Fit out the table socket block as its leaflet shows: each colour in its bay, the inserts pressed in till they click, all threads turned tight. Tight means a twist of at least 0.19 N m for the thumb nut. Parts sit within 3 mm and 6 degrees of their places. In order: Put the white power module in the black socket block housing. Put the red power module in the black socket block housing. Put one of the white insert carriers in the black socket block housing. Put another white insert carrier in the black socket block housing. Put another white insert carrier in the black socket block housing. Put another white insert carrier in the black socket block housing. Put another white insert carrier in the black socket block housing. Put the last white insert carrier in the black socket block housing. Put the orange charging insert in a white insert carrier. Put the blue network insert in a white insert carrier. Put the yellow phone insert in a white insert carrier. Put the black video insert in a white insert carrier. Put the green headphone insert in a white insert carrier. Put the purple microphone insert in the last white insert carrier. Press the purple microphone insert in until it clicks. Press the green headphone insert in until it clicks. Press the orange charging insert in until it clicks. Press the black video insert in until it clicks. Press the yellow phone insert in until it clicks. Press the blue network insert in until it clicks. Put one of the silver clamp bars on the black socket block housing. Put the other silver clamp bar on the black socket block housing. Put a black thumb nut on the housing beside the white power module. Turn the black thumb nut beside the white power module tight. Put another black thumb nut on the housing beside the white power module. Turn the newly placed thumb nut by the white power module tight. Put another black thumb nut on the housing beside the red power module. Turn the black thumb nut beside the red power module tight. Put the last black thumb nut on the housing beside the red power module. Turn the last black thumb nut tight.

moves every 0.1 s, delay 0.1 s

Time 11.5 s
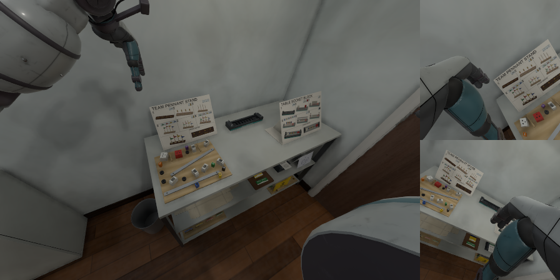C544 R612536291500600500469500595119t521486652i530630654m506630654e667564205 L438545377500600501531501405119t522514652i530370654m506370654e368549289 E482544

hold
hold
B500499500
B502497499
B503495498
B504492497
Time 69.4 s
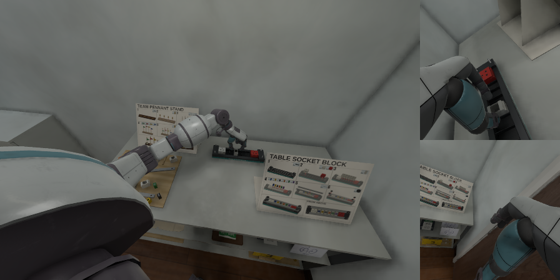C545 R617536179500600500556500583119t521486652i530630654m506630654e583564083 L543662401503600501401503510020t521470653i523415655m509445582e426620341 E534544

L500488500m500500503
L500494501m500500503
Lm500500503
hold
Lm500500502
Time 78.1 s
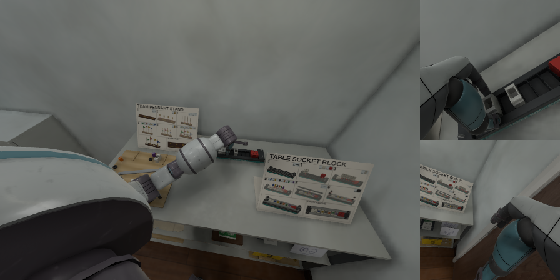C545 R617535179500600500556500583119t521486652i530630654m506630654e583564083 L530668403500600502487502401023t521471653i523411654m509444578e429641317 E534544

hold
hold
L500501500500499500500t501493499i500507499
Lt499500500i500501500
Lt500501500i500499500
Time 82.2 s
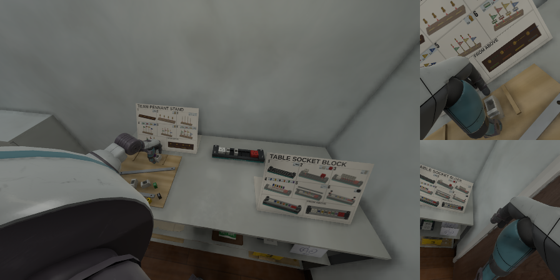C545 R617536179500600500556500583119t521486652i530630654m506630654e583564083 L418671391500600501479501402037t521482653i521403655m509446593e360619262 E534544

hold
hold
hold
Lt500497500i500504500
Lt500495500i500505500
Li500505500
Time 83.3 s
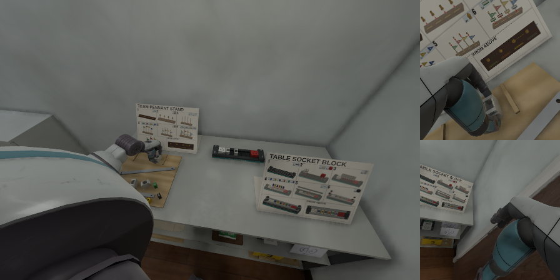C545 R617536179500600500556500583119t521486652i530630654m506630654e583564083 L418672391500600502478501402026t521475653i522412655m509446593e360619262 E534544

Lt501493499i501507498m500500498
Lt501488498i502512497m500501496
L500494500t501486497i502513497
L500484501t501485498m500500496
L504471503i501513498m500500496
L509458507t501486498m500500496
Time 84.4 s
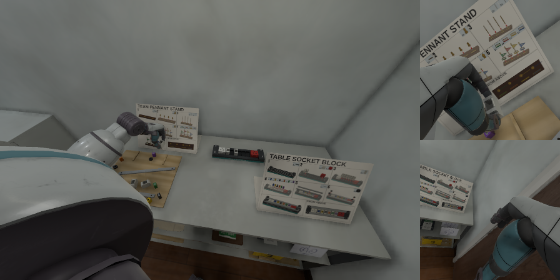C545 R617536179500600500556500583119t521486652i530630654m506630654e583564083 L432642401500600501479501402023t521473653i522413655m509446582e360611287 E534544

L543462526m500499498
L541463523
L538466519
L537469517500499499500e514477543
L535471514e512473540
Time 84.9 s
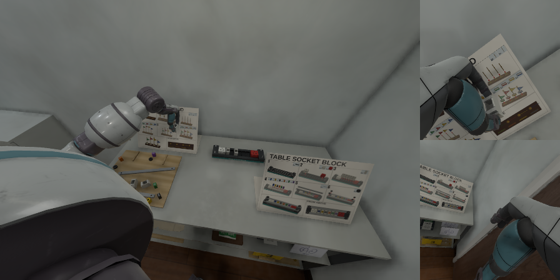C545 R617536179500600500556500583119t521486652i530630654m506630654e583564083 L452625412500600501481501402024t521473653i522413655m509445579e365602310 E534544

L533474511e515480535
L534478509
L537480507501499499500e533511527
L541485505e541519525
L544495503e542520523
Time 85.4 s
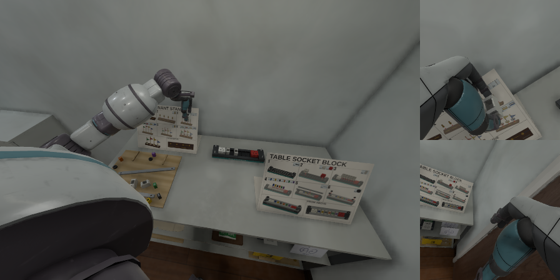C545 R617535179500600500556500583119t521486652i530630654m506630654e583564083 L474610418500600501483501402024t521473653i522413655m509445579e381598332 E534544

L548511500500499500500
L551529495
L550536492
L547539489501499500500
L545541486
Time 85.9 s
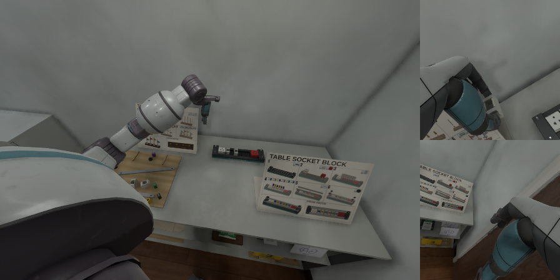C545 R617535179500600500556500583119t521486652i530630654m506630654e583564083 L500621416500600501484501401024t521473653i522413655m509445579e403611337 E534544

L545541484
L545541482
L543540481500499500500
L540537481e528520492
L535534483e524517492
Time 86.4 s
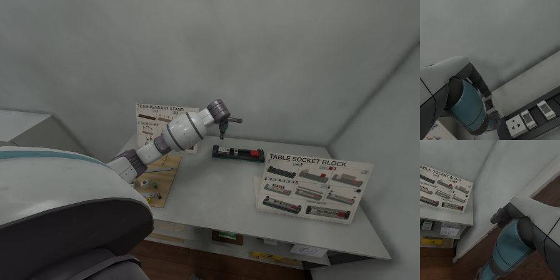C545 R617535179500600500556500583119t521486652i530630654m506630654e583564083 L522641409500600501485501401024t521473653i522413655m509445579e418623335 E534544

L528528486501499499500e520514492
L521523489
L513516494
L506512497
L501506499
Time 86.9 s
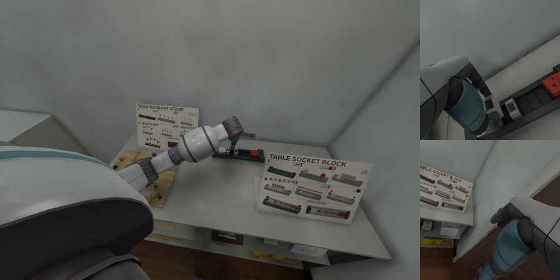C545 R617536179500600500556500583119t521486652i530630654m506630654e583564083 L536656402501600501487501401024t521473653i522413655m509445579e428630331 E534544

hold
L500500500
hold
L500502500
L500506500
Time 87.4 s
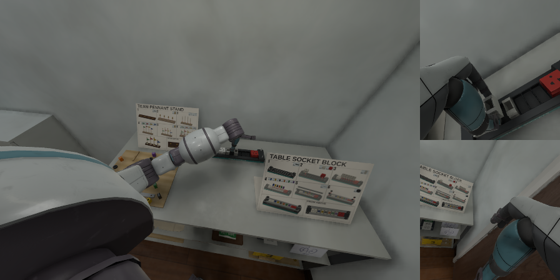C545 R617536179500600500556500583119t521486652i530630654m506630654e583564083 L536657402501600501487501401024t521473653i522413655m509445579e428631331 E534544

L500512501
L500514501
L500513500
L500511500500499501500
L500510500
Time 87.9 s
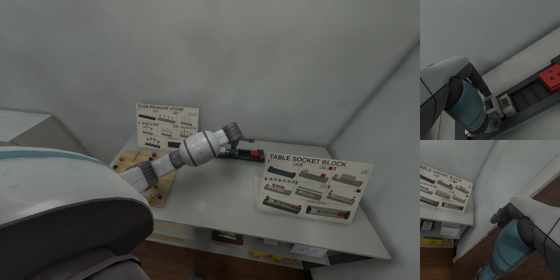C545 R617536179500600500556500583119t521486652i530630654m506630654e583564083 L536663402501600501487501401024t521473653i522413655m509445579e428632329 E534544

L500509500
L499509500
L499508500
L500506500
L500503500
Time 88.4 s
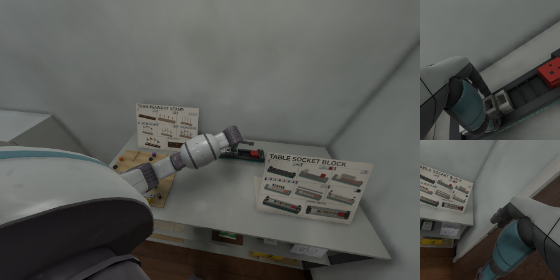C545 R617536179500600500556500583119t521486652i530630654m506630654e583564083 L536668402500600501487501401024t521473653i522413655m509445579e428633327 E534544

L500501500
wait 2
Lt500492498i501509498m500499500
Lt500498500i500502500m500499500
Lt500501500i500499500m500501500
Lm500501500
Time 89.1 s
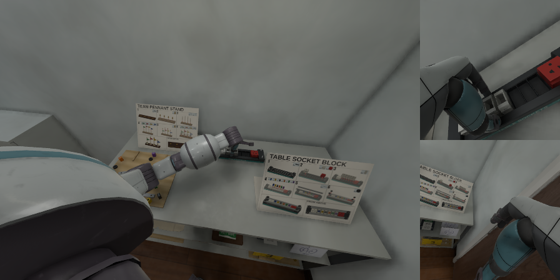C545 R617536179500600500556500583119t521486652i530630654m506630654e583564083 L536669402500600501487501401025t521474653i522412655m509444579e428634327 E534544

Li500499500
L500498500t500501500
L500488500t500504500i499497500
L497477500500501500500t500508500i499492499m500500505
L481469502500504500500i499492499m500500507e478486509
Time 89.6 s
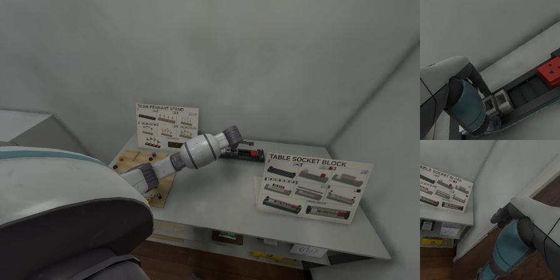C545 R617536179500600500556500583119t521486652i530630654m506630654e583564083 L536667402500600501487501401028t521476653i522410655m509445579e428633328 E534544

L462467503500507500500t501503500i500495500m500500507e457479508
L446472503499509500500m500500508e441474502
L438478502499511500500t500499500m500500507e432468496
L435483501499512500500e426462491
L435485499499512499500
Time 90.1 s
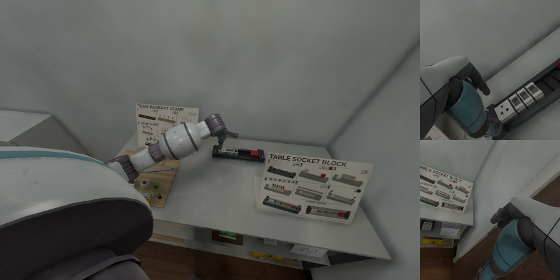C545 R617536179500600500556500583119t521486652i530630654m506630654e583564083 L515651403500600502474502403037t522482653i521403655m509446591e405621329 E534544

L439488496499512500500
L443489494499511500500
L454493493499509500500
L468496494499507500500
L477499495499505500500
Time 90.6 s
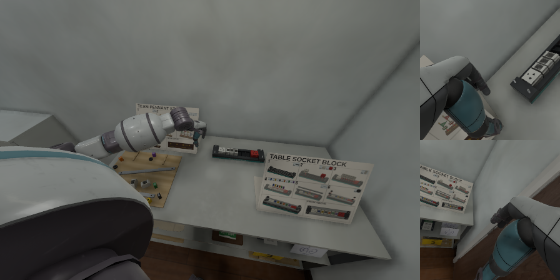C545 R617536179500600500556500583119t521486652i530630654m506630654e583564083 L485645401500600502454502411037t521481653i522403655m509446593e370595322 E534544

L479500495499504500500
L479500495499504500500e479456498
L479499495500504500500e481448501
L480499494500504500500e484456498
L483501492499504500500e488475493
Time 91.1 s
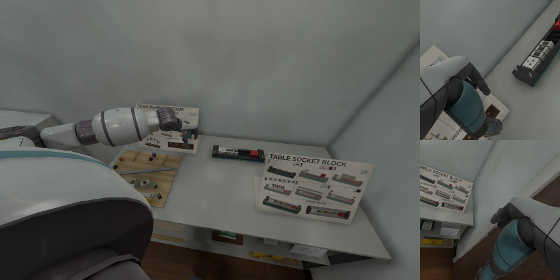C545 R618536180500600500556500583119t521486652i530630654m506630654e583564083 L472645398500600502446502416037t521481653i522403655m509446593e357570319 E534544

L486502492499503500500e490494488
L486501494500503500500e490508482
L485503493500503500500e491517478
L485502493499503500500e491520476
L485501493500503500500e493520476
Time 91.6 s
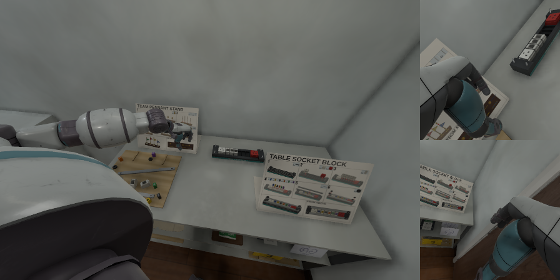C545 R617535179500600500556500583119t521486652i530630654m506630654e583564083 L463645393500600502441501419037t521481653i522403655m509446593e351574309 E534544

L485503492500504500500e494522475
L481503489500505500500e493520471
L471507481499507500500e489517461
L462507474500509500500e485511451
L456509465500511501500
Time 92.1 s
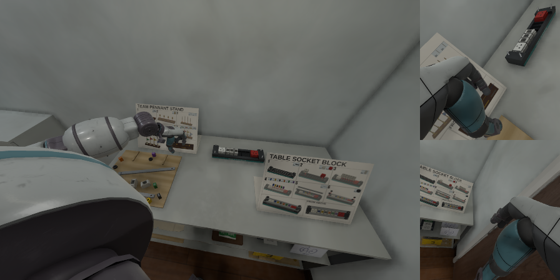C545 R617536179500600500556500583119t521486652i530630654m506630654e583564083 L451648386500600501433501426037t521481653i522403655m509446593e345584288 E534544

L454509459499512501500
L454510455499512500500
L456510453499512500500
L459512453499512500500
L464514455499511500500
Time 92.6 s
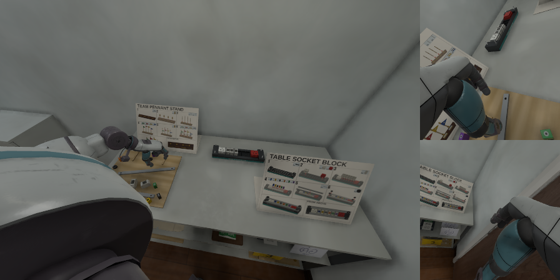C545 R617535179500600500556500583119t521486652i530630654m506630654e583564083 L426653363500600502418502443037t521481653i522403655m509446593e339583253 E534544

L471517462499509501500e503503457
L478520472499507501500e511522461
L487520483499504500500e515529475
L495518492498502500500e512524488
L500511498e506513497
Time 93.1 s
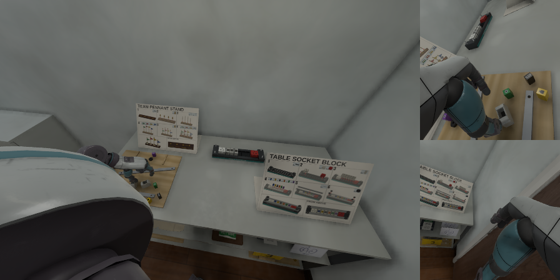C544 R617536180500600500556500583119t521486652i530630654m506630654e583564083 L414662348500600503411502454037t521481653i522403655m509446593e344591236 E534544

hold
hold
hold
L500507500
L501513500
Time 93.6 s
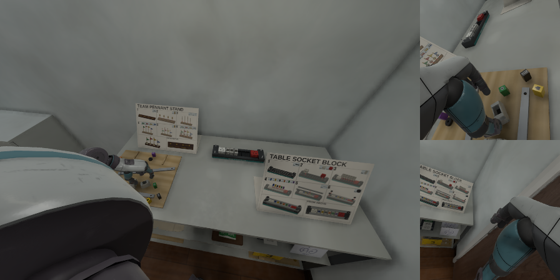C545 R617535179500600500556500583119t521486652i530630654m506630654e583564083 L414664347500600501411501454037t521481653i522403655m509446593e345594235 E534544

L501515500
L500514500
L500511500
L500507500
L500504500
